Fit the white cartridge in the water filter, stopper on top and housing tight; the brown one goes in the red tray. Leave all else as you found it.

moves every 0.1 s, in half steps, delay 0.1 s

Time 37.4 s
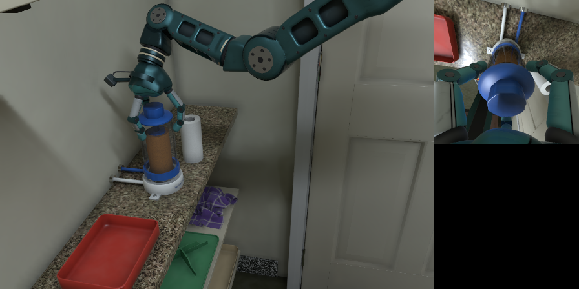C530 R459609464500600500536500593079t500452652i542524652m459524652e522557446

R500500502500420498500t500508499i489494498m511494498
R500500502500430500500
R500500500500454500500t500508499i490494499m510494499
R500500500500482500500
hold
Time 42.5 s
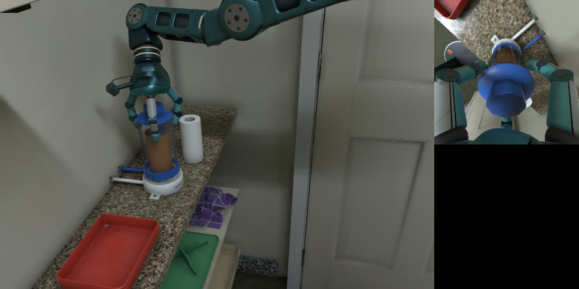C530 R459609464500600500490500600084t500449652i543525653m456525653e514544449

R502502500500556500500m498501500
R502502500500580500500
R502500500500600500500
R502500500500608500500
R500500500500610500500
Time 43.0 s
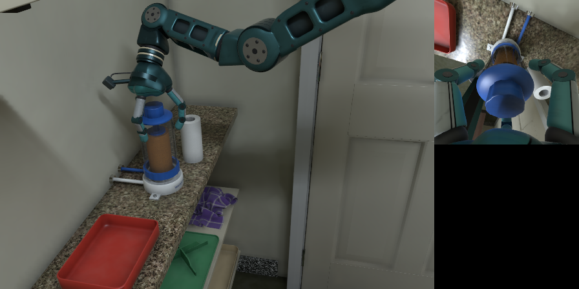C530 R459609464500600500557500582089t500447652i546527653m454526653e526563444

R500500498500610500500
R502500498500608500500
R500500498500608500500
R500500498500602502500
R500500498500562502500
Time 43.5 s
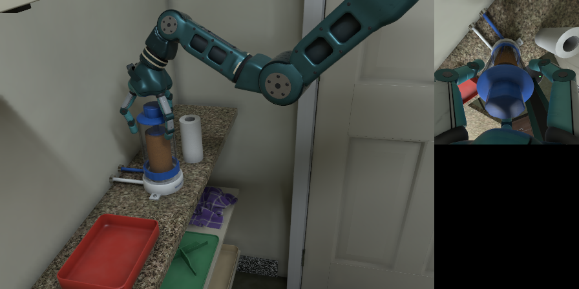C530 R459609464501600500600499503090t500447652i546527653m454526653e532572436

R500500498500522500500
hold
hold
Rt500503500i498499500m502499500
R500500500500496500500t500505500i496498500m504498500
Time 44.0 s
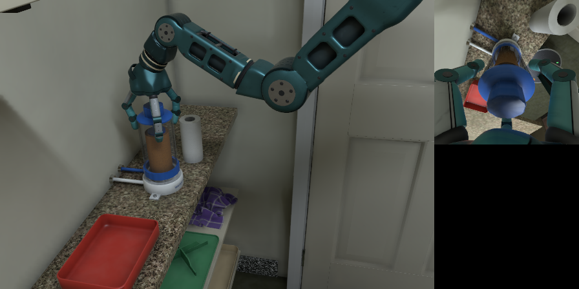C530 R459609464500600500597500475090t500447652i546527653m454526653e532573434

R500500500500492500500t500505500
R500500500500484500500t500505500i496498500m504498500
R500500500500466500500t500501500i499500500m501499500
R502500502500448500500t500510499i487492498m513492498
R502498502500448500500t500520496i475485493m526485493
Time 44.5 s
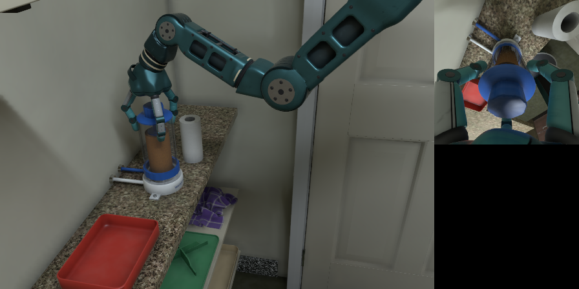C530 R459609464500600500600500494082t500452653i543525653m457525653e532572436

R500496500500456500500t500525494i469482490m532482490
R500492500500460500500t500522495i474485492m528484492
R502490502500464500500t500518496i477487494m524486494
R502490502500478500500t500515497i481489495m520488495
Rt500513497i483490496m518490496
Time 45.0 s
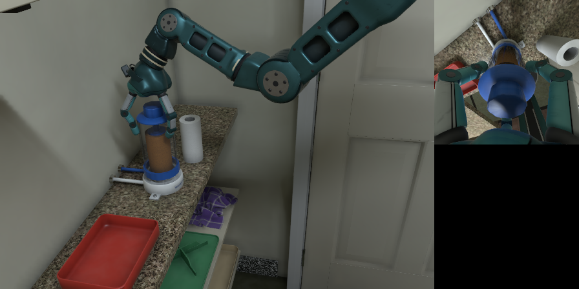C530 R459609464500600500594500533079t500453652i541524652m458524652e531570439

Rt500512498i484491497m516490497
Ri485492497m516491497
Rt500512498m515491497
R500496502500494500500
R502500500500484500500
R502500502500468500500
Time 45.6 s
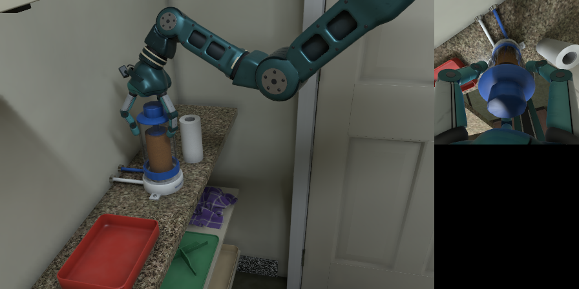C530 R459609464500600500593500537079t500453652i541524653m458524653e530569440

R502502500500456500500
R500500500500454500500
R500496500500458500500
R500494500500462500500
R502492500500466500500
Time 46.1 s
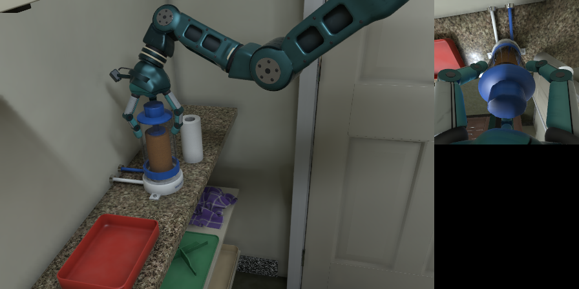C530 R459608464500600500572500570079t500453652i541524653m458524653e527564443

R502492500500478500500
hold
hold
hold
R500470500500504500500
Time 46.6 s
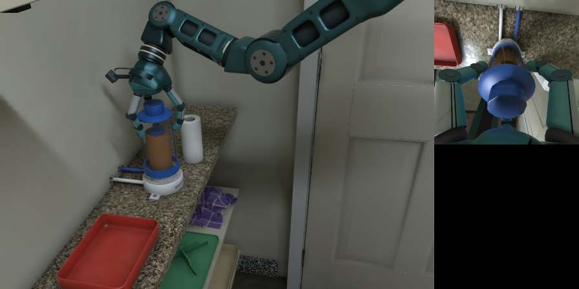C530 R459607464500600500562500579079t500453652i541524652m458524653e526562444

R500438500500508500500
R500414500500510500500
R502408500500512498500
R500406500500512498500
R500412500500512500500
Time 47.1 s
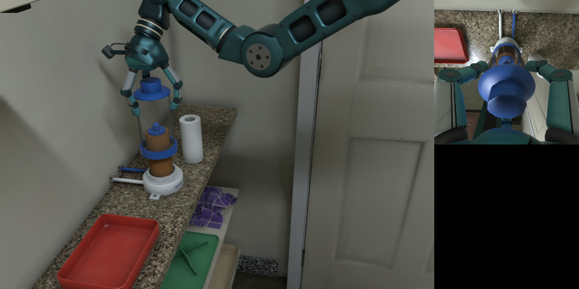C530 R459588464500600500568500573079t500453652i541524652m458524653e522557446

R500420500500510500500
R500434500500508500500
R500460500
hold
hold
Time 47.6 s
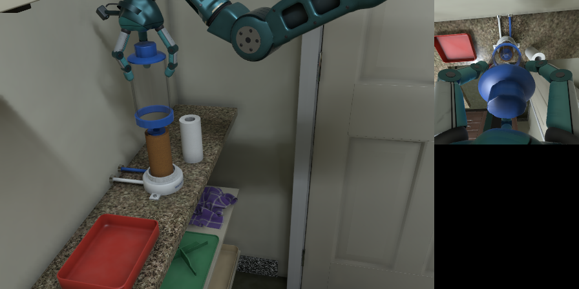C530 R459572464500600500573500568079t500453652i541524652m458524653e519551448

hold
R514496528500516500500
R526492560500530500500
R532490579500534500500
R534492587500536500500
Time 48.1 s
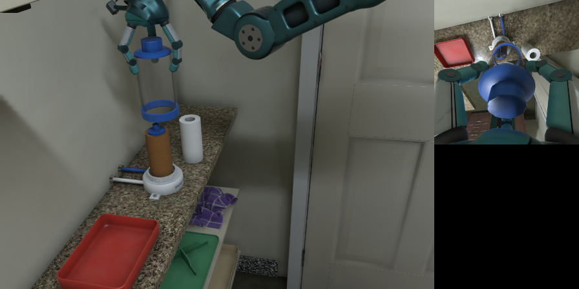C530 R463571475500600500584500554079t500453652i541524652m458524653e522551453

R534496591500538500500
R535502595500536500500
R532514598502536500500
R532526598502536500500
R530542592500534500500
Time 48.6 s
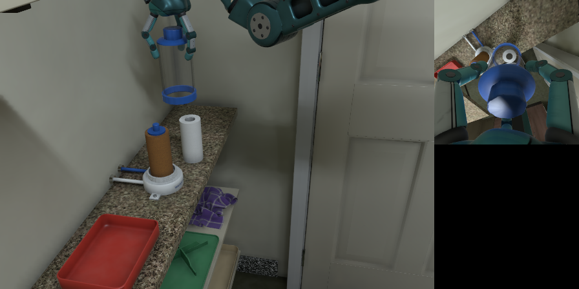C530 R472574501500600500598500522079t500453652i541524652m458524653e529549464

R529556586500532500500
R525570575502530500500
R521580563502528502500
R516588552502528502500i485492497m515490497
R515592546502528500500
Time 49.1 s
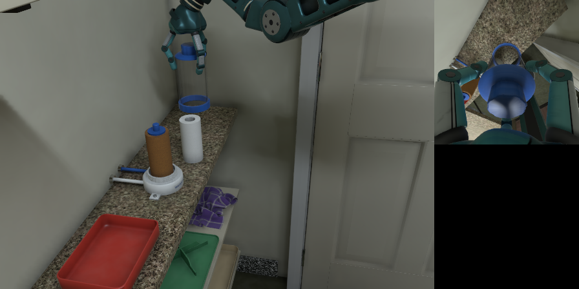C530 R478592520500600499600500495079t500453652i541524652m458524653e535550469

R511590537502526500500
R510582529502524502500
R506570519502522502500i485492497m515490497
R502556510502518500500i485493497m515490497
R499540504i485493497m515490497
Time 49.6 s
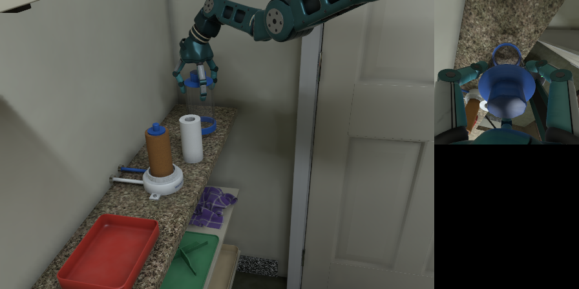C530 R481615528500600500596499471079t500453652i541524652m458524653e537549471

R498528500i485493497m515490497
R500514498i485493497m515490497
R500504498i485493497m515490497
Ri485492497m515490497
Ri485493497m515490497
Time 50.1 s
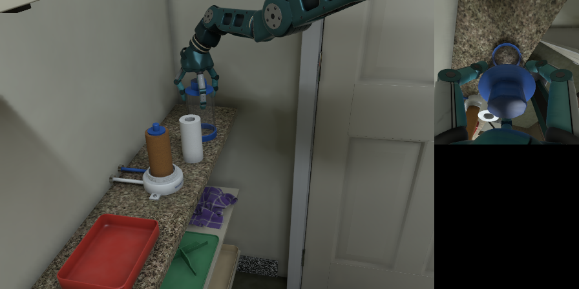C530 R481619528500600500595500470079t500453652i542524652m458524653e536547471

Rt500509499i489494498m511492498
Rt500503500i496498500m504497500
R500500498500498500500t500499500i501500500m499500500
Rt500499500m499501500
R500496500500498500500t500498500i501501500m498501500
R500470500t500498500i502501500m498501500
R500444500500498502500t500494500i505503500m495503500
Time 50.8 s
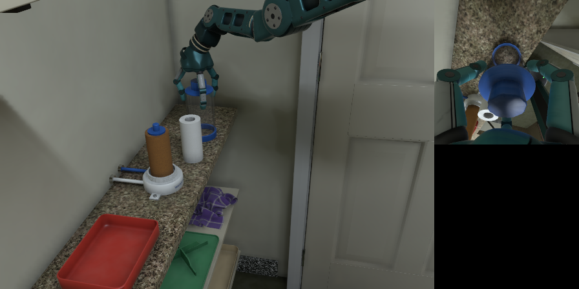C530 R481616528500600500596500472085t500450653i544525653m455526653e537548471

R506444491507492507500t500489500i509505500m491505500
R513454483514486511500t500487500i511506500m490506500
R517464470517482515500m493504500
R518468458520478517500
R518474447522478518500
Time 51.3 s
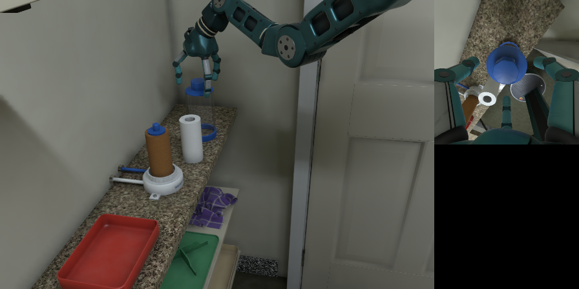C530 R484604523488598513598514486110t500436653i555532653m445532653e545566461

R513480440522478518500
R501488434522478516500
R489494433520478517500
R481500432520476518500
R476506431520476518500
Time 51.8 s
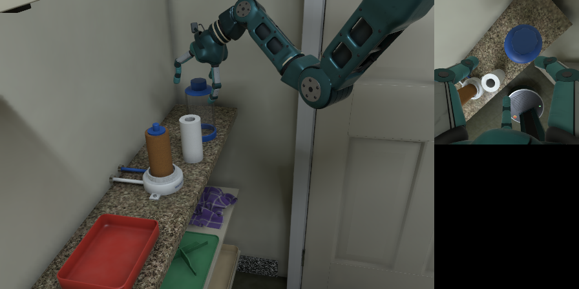C530 R483600507470591527595529509111t500436653i555532653m445532653e554579447

R472510430520476517500
R470510429520476517500
R470512429522476518500
R470516429522476516500
R471516426520476517500
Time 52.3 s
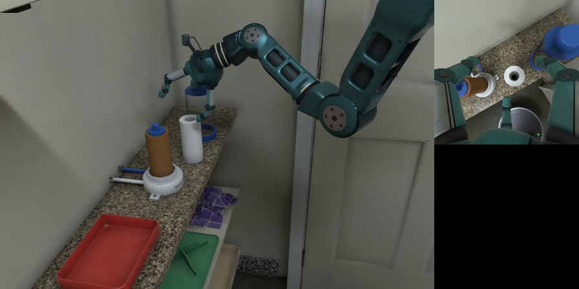C530 R475603488448578535584539537111t500436653i555532653m445532653e562588432

R471516426520476517500
R473516426520476517500
R475518427517476515500
R479516435515478513500
R483512444513482512500
